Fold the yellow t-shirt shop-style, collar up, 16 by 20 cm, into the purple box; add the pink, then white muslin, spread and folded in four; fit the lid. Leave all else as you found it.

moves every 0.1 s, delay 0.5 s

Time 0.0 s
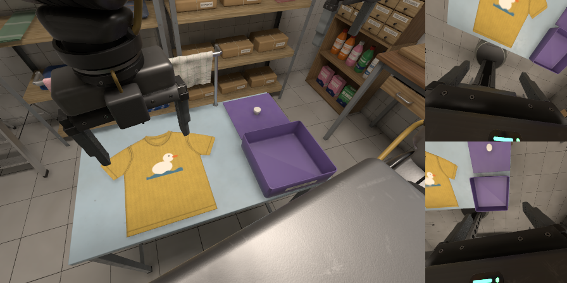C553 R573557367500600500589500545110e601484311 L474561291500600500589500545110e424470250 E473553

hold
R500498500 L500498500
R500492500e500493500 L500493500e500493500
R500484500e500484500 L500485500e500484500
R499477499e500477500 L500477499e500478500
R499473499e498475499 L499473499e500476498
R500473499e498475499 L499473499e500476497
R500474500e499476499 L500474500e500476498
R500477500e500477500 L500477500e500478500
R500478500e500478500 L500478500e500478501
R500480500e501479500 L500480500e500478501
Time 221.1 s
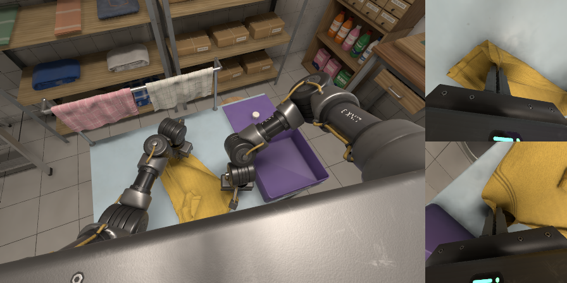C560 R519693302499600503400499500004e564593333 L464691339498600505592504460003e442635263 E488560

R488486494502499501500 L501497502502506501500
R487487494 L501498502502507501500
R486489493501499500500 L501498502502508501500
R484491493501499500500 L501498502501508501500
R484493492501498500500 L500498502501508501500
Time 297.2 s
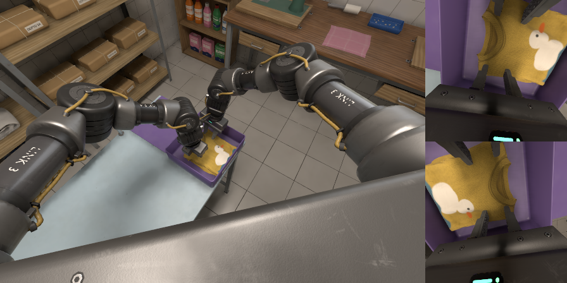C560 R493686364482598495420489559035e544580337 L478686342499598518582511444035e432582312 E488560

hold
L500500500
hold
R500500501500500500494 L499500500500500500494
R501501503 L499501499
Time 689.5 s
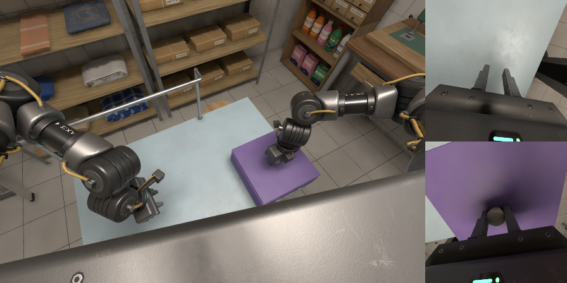C560 R560677326500600500591500542033e615582321 L455658285516596524550514414030e401570310 E488560

R501502501
R502502501
hold
R503502500
hold
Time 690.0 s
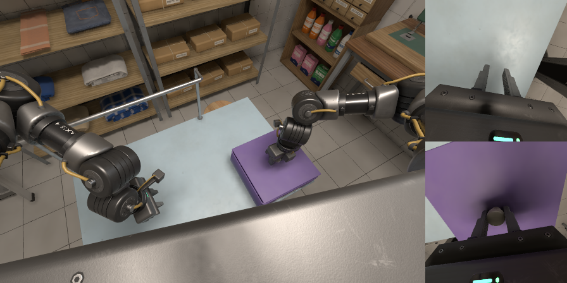C560 R561677327500600500591500542033e616581321 L455658285516596524550514414030e401570310 E488560

R502502499
R502502498
hold
R502502497
R502502497
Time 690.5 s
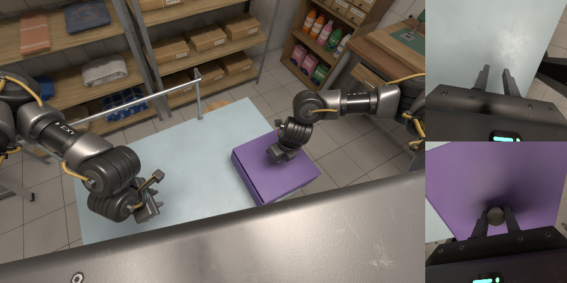C560 R562677327500600500591500542033e616581320 L455658285516596524550514414030e401570310 E488560

hold
R502502498
R501502497
hold
R501502497
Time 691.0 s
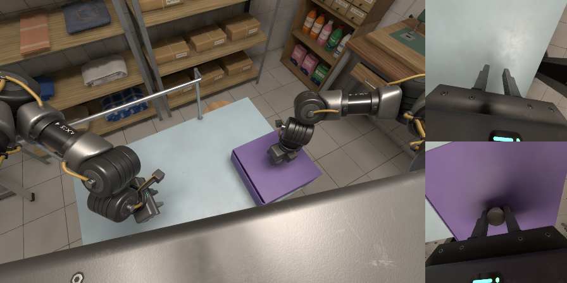C560 R562677326500600500590500543033e617581319 L455658285516596524550514414030e401570309 E488560

R500502497
R500502496
R499502495
hold
hold
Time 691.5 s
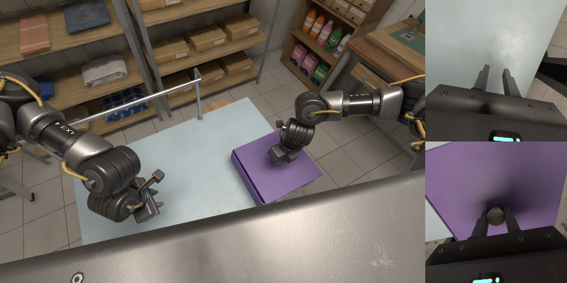C560 R562677326500600500590500543033e617581319 L455658285516596524550514414030e401570309 E488560

R498502497
hold
R498502496
R498502497
R498502498
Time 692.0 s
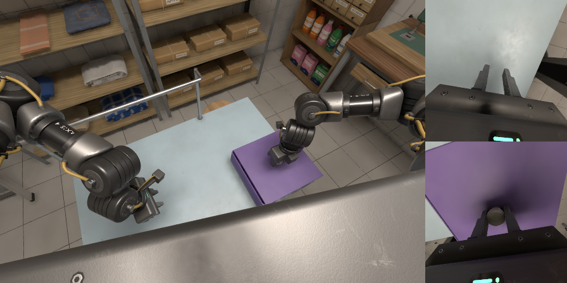C560 R562677325500600501591500542033e617581319 L455658285516596524550514414030e401570309 E488560

R498502499
R498502499
R497502499
R497502500
R496502501
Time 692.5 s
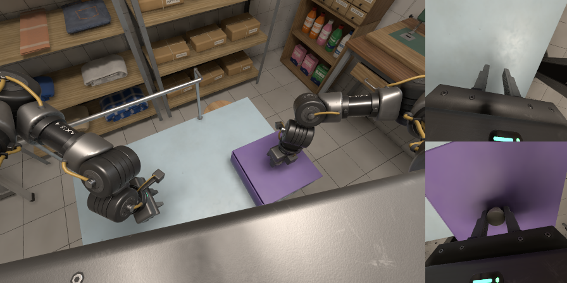C560 R561677325500600501591500542033e617582319 L455658285516596524550514414030e401570309 E488560

hold
R498502501
R498502502
hold
R498502502
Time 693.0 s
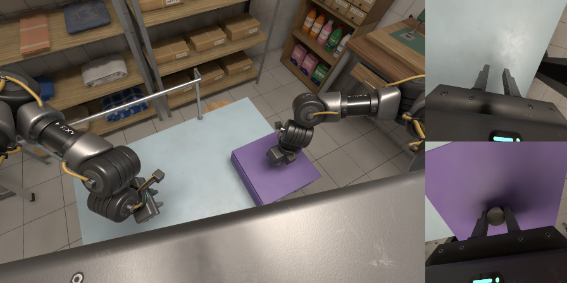C560 R561677325500600500591500542033e616582320 L455658285516596524550514414030e401570310 E488560

R498502502
hold
R499501503
hold
R499502502
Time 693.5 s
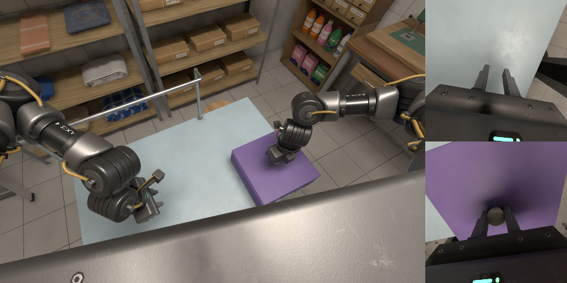C560 R560677325500600500591500542033e615582320 L455658285516596524550514414030e401570310 E488560

R499502502
R500502502
R501502503
R501502503
R502502503
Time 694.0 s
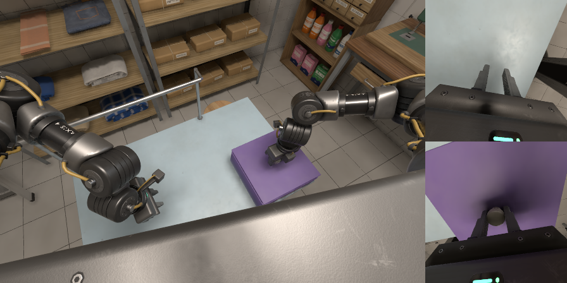C560 R560677326500600500591500542033e615582320 L455658285516596524550514414030e401570310 E488560

hold
R502502502
R502502501
R503502501
hold
R502502499
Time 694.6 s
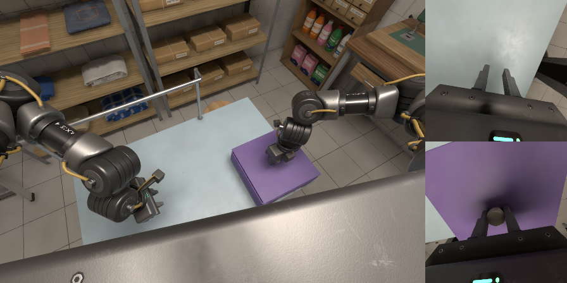C560 R561677327500600500591500542033e616582320 L455658285516596524550514414030e401570310 E488560

R502502498
R503502497
hold
R502502497
R501502496
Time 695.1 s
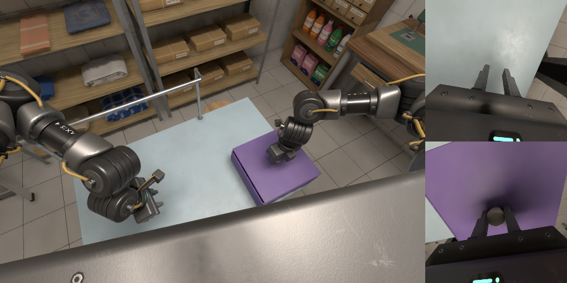C560 R561677327500600500591500542033e616581320 L455658285516596524550514414030e401570310 E488560

hold
R501502497
R500502497
R499502497
R498502497
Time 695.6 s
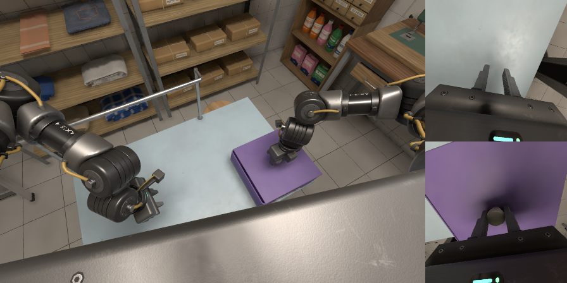C560 R562677326500600500590500543033e617581319 L455658285516596524550514414030e401570309 E488560

R497502498
hold
R498502499499501501500
R498502500499502501500
R498502500499501501500
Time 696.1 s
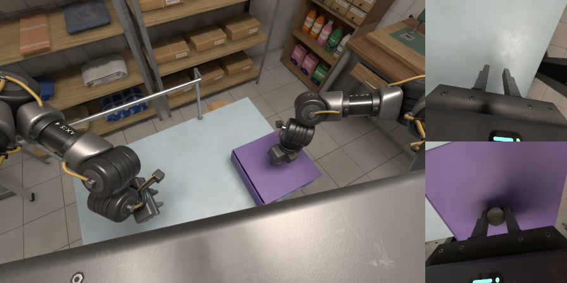C560 R562677326500600500591500542033e617582319 L455658285516596524550514414030e401570309 E488560

R499502500
R500502500
R501502501499498501500
R500502501499497501500
hold
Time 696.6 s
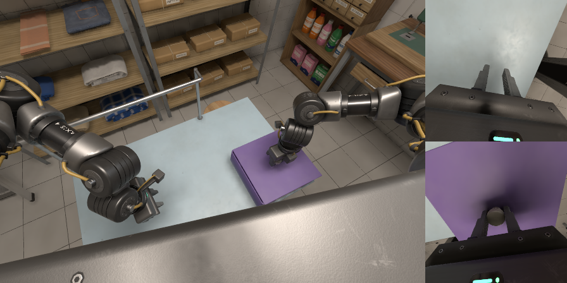C560 R561677326500600500591500541033e616582320 L455658285516596524550514414030e401570310 E488560

R500502500500501502500
R500502500500503502500
hold
R501502499
R501502498
R501502497
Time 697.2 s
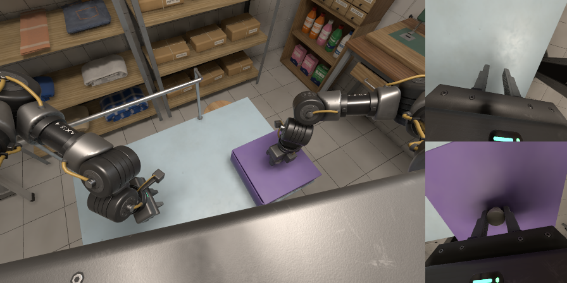C560 R561677326500600500590500543033e616582320 L455658285516596524550514414030e401570310 E488560

R500502497
R500502497
hold
R500502497
R499502497
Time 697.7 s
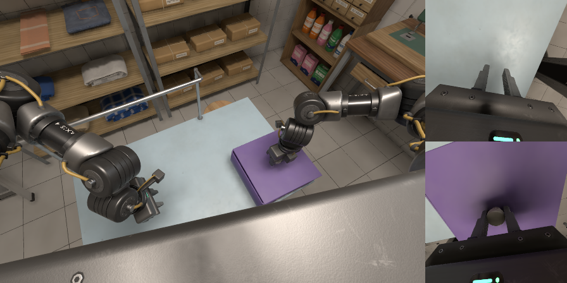C560 R561677326500600501591500541033e617582319 L455658285516596524550514414030e401570309 E488560

hold
R499502498
R499502499
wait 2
R499500499499499501500 L508502501501501497500
R499499499499498501500 L516505503502502494500
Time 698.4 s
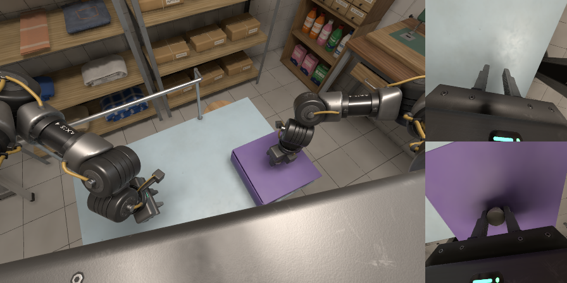C560 R561677326500600501591500541033e617582319 L455658285516596524550514414030e401570309 E488560

R499496500 L526509504503503490500
R499494500499499501500 L532511505504504488500
R499493500499499500500 L535512506504504486500
R499493499 L535512507505504486500
R500494500 L534513508505503486500
R500496500 L534514509505503487500e484546449
L534514510504503487500
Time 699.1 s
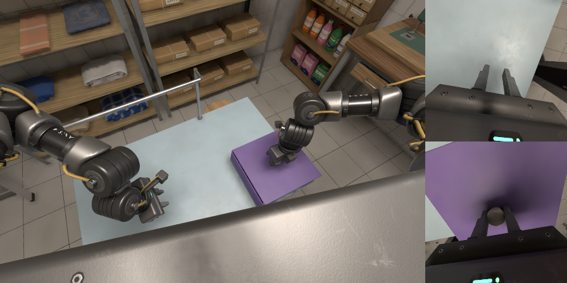C560 R561676325499600500590501543033e617581319 L463660286526593526548511413030e391582301 E488560

L534514511505503487500
L533515511505502488500
R500499500 L532516510504501488500
L531516510504500488500
L531517510503500488500
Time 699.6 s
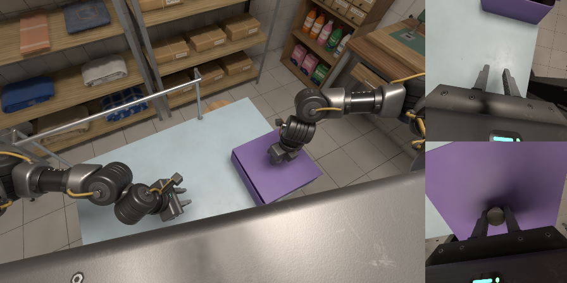C560 R561674325499600499590501543033e617580320 L480667290547583530545507411030e382606278 E488560

L531518511503500488500e521520491
L530517511503500488500e522517494
L523514509503499491500
L515509505502499494500
L507504502
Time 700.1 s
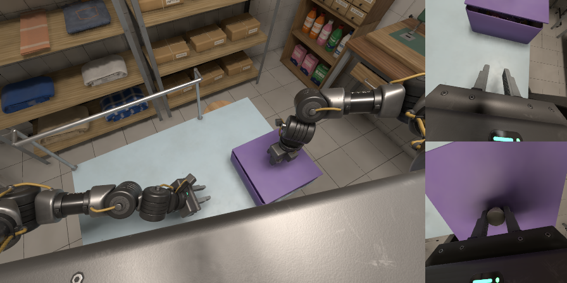C560 R561674325499600499590501543033e617580320 L496676295563570533544504410030e388619267 E488560

hold
hold
hold
R500501500
R499502500
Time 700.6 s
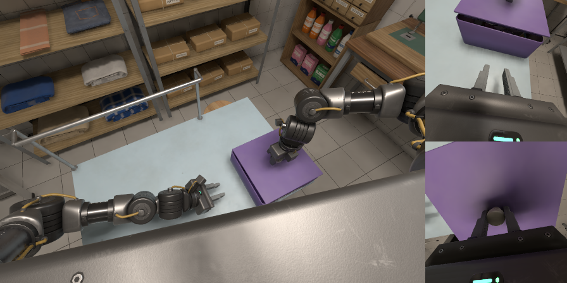C560 R561674325499600499590501543033e617580319 L507682299572559536545500410030e395625264 E488560

R499503499500501500500
R498502500 L500500500
R499501500
hold
hold
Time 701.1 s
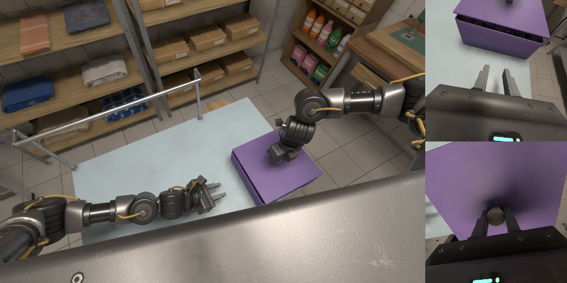C560 R561674325499600499590501543033e617581319 L508683300572559536545500411030e396625265 E488560

hold
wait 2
R499500499501500500500
R499501499
R499502499
hold
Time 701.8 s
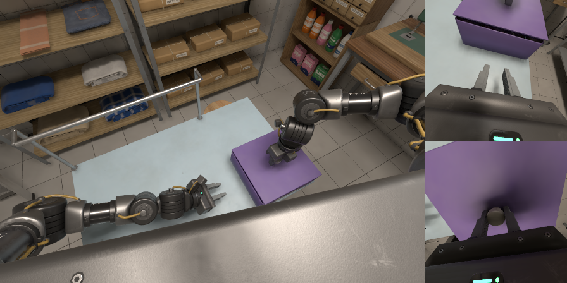C560 R560675325499600499591501542033e616581320 L508683300572559536545500411030e396625265 E488560

R499501500500500501500
R499501500
hold
R500501500
R500501500500500501500
R500501500
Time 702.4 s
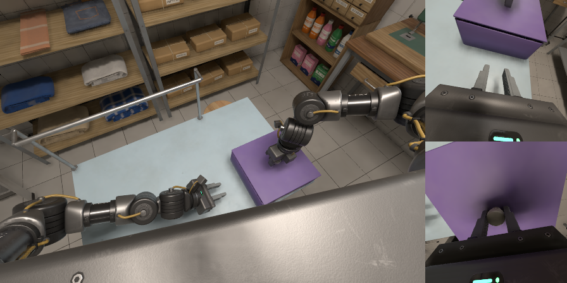C560 R560676325499600500591501542033e616582319 L508683300572559536545500411030e396625265 E488560

R500500500
R500501499
R500501499499500501500
R500501500
R500501500
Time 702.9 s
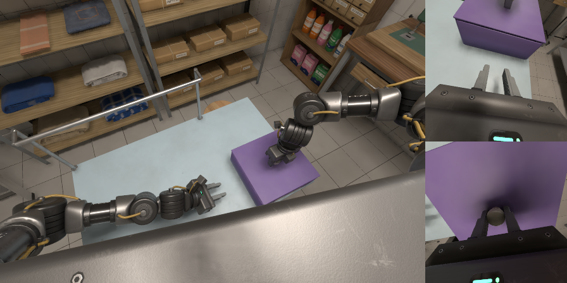C560 R560677325497600500590503542033e617582318 L508683300572559536545500411030e396625265 E488560

hold
R499502500
hold
R500499500500500500500
hold
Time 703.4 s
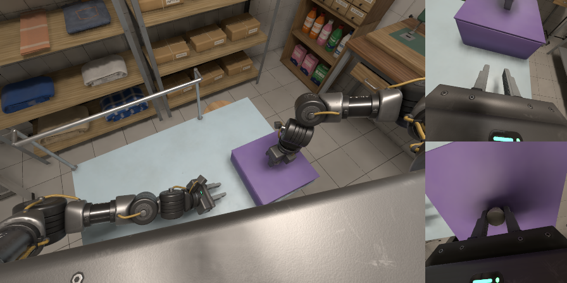C560 R560678325497600499591503542033e617583318 L508683300572559536545500411030e396625265 E488560

hold
hold
hold
hold
R499500500500500501500
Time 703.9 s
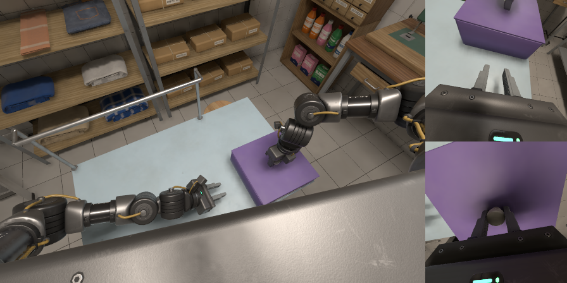C560 R560678325497600499591503542033e617583318 L508683300572559536545500411030e396625265 E488560

R499502500
R499505499
R499508499
R499510499
R499511499
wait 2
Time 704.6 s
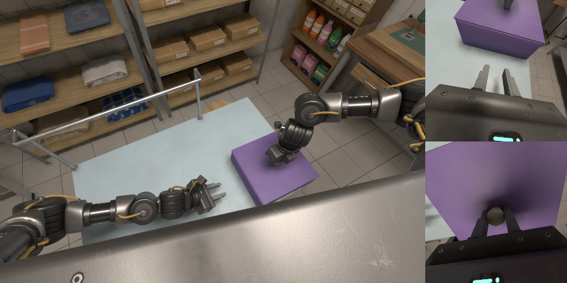C560 R560678326497600499591503542033e617583318 L508683300572559536545500411030e396625265 E488560

R499512499
hold
hold
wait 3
R499511499
hold
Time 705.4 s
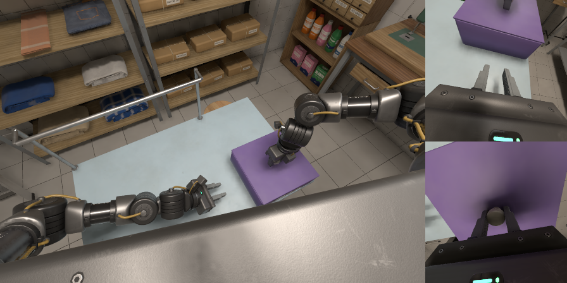C560 R560678326497600500591503542033e617583319 L508683300572559536545500411030e396626266 E488560

R499512499
hold
hold
hold
R499510499
R499508499
R499506499
R499505499
R499503499
R499502499
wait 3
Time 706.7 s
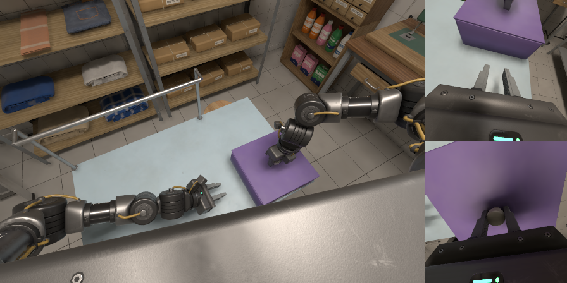C560 R560678326497600500591503542033e617583318 L508682300572559536545500411030e396625265 E488560

hold
hold
R499501499
hold
R500500499
R500499500
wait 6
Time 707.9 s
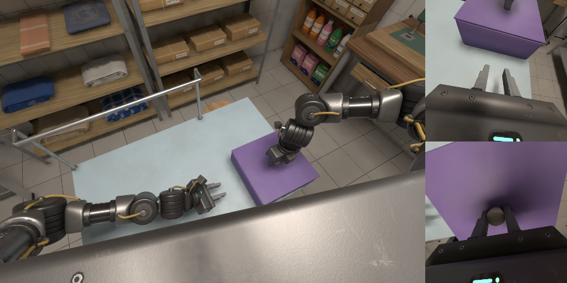C560 R560678325496600499591504542033e617583318 L508683300572559536545500411030e396625265 E488560

hold
R500500499
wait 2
R499502499
R499505499
R499508499
R499511499
R499513499
R499514499
R499515499
hold
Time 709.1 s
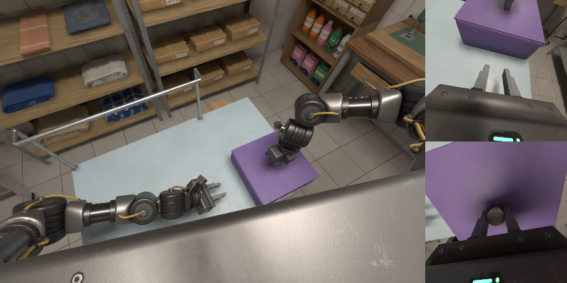C560 R560678326497600500590503542033e617583318 L508683300572559536545500411030e396625265 E488560

R499516499
hold
R499515499
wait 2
R499516499
hold
R499515499
hold
R499516499
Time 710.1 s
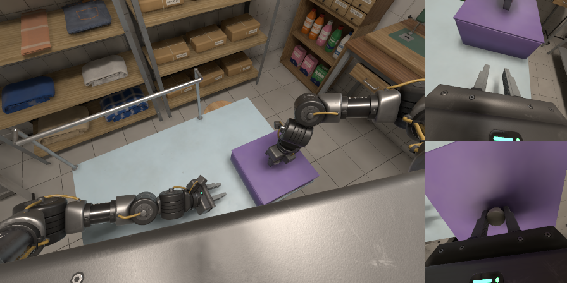C560 R560678327497600500591503542033e617583319 L508683300572559537545501411030e396626266 E488560

hold
hold
hold
R499515499
hold
R499516499
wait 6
R499513499
R499511499
R500509499
R500506499
R500505499
R500503499499500501509
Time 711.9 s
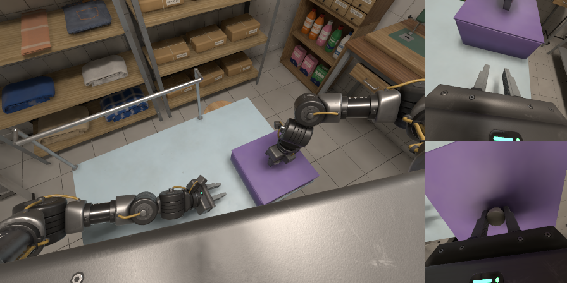C560 R560678326497600500591502542033e617583319 L508683300572559537545500411030e396625266 E488560

hold
R500503499499500501510
R500503500499500501509
R500503500499500501512
hold
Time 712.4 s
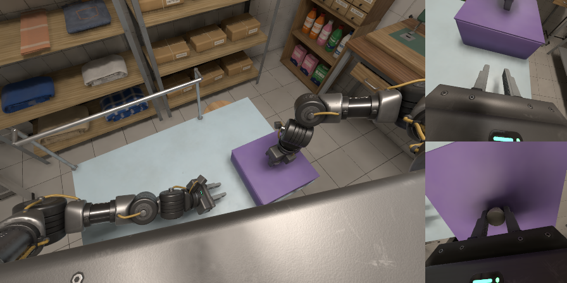C560 R560678325497600500591503542033e617583318 L508682300572559536545500411030e396625265 E488560

R501502500500500501523
R502502500500500500500
R501501500500500500505
R501497500
R501492500500500501505
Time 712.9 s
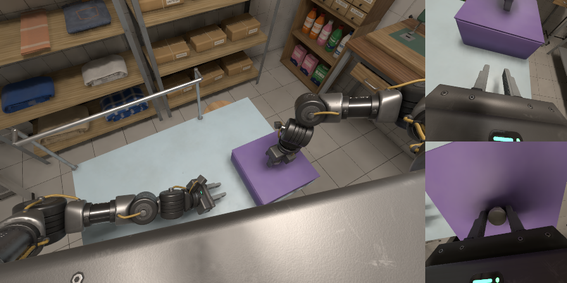C560 R560678325496600499591504542052e617583318 L508682300572559536545500411030e396625265 E488560

R501484500
R501479500500500500505
R501476500
R500477500
R500485500
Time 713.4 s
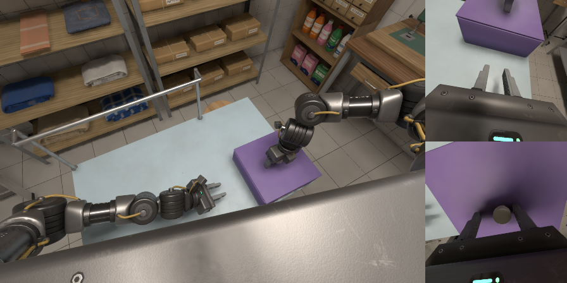C560 R560676325496600499591504542075e618582318 L508682300572559536545500411030e396625265 E488560

hold
hold
hold
R503494502500499499500e500490504
R506487504500498499500e501480506
